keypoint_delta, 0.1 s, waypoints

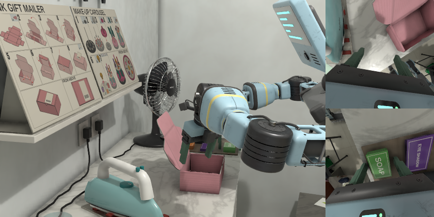R 300 536 1830, 0 100 0, -98 0 20, 75. L 105 401 1265, -15 94 30, 84 -3 54, 85. Base. Camera 558, 0 20 98, 100 -1 0

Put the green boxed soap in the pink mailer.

R500500500472500505527500495 L500500500 B501500500
